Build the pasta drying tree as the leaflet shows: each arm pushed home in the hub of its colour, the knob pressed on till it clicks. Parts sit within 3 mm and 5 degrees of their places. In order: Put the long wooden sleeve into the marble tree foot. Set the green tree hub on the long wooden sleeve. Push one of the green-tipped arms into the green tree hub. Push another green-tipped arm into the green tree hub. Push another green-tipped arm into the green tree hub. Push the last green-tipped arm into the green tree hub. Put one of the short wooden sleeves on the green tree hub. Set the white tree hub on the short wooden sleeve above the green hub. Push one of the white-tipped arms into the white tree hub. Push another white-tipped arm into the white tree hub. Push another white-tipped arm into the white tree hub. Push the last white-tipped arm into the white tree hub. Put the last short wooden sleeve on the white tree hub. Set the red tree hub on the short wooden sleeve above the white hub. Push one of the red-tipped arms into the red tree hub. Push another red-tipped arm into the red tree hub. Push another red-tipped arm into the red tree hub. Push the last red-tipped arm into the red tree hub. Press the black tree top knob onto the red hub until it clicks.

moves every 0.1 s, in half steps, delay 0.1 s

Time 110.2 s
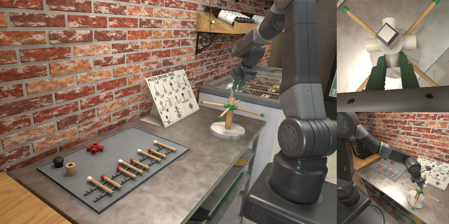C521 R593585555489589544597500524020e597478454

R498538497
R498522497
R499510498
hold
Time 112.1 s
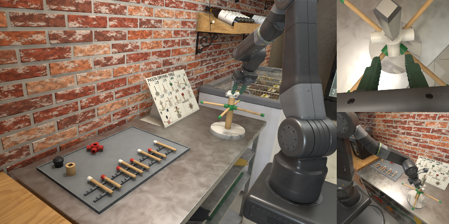C521 R593583549490591541597500525036e597475448

R432516426470488490500
R411536429466482487492
R400552437465478489500
R397558444466476487500
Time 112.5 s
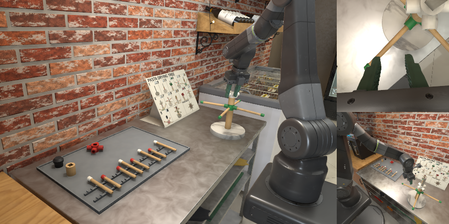C521 R580586536494597523594498533036e592476448

R398560445469474488500
R398558445471474487500
R400558447473476487500
R400558447475476486500
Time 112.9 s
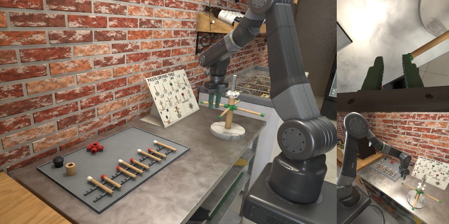C521 R558599524502600499587499550028e578482456

R401558448478476486500
R402556450479476488500
R402556450481476487500
R403558452483478487500
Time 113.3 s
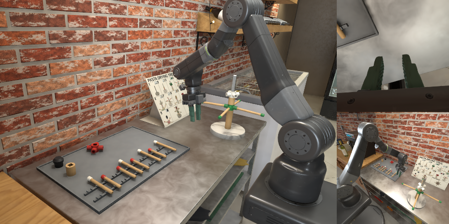C521 R534613512516597482575500567028e555497462

R408556455486478488500
R418552458489480488500
R434546467493484490500
R450540475494488492500
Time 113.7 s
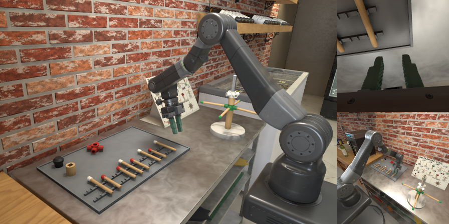C521 R517624504528593477564500577028e541507462

R468526484495492494500
R483516490498496497500
R494508495
R499502498498500501500
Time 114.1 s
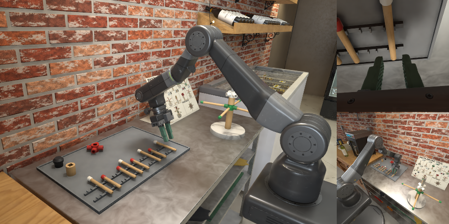C521 R509630500534591476559499581028e533516461

hold
R502498499500500500500
R502502499
R502518499
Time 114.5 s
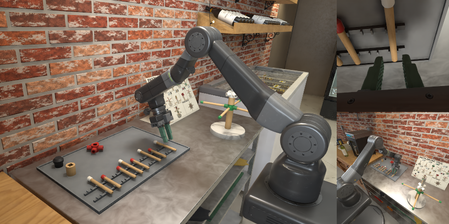C521 R508631500534591475559500581028e533516461

R503538500500498500500
R503546500
R502540499
R503524498
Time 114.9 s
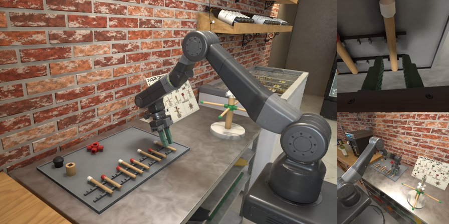C521 R508638500535591475558500581028e531520463

hold
R502498499
R500498500500500500472
hold
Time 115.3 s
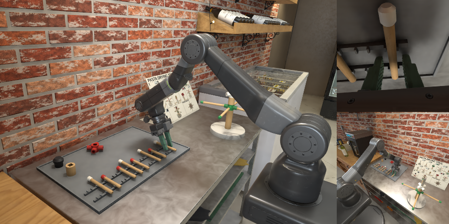C521 R509641500534591475558500581028e530522464

hold
hold
hold
hold
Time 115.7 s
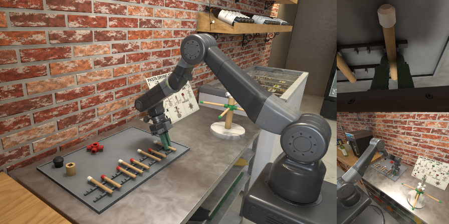C521 R508641500535591475558500581011e530522464

R502496499
R502484499
R502472499
R502460499
R502458499
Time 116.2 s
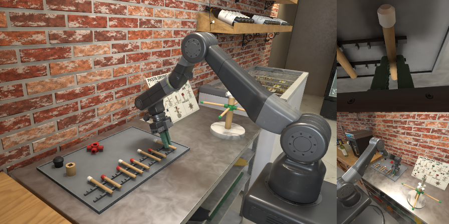C521 R509637500534591475558500581011e531519463

R502466499
R500478497
R500490497
hold
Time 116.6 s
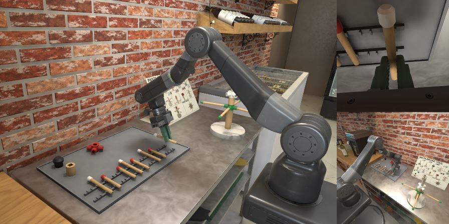C521 R509631500534591475558500581011e533516462

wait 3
R504498499
hold
R503498500
hold
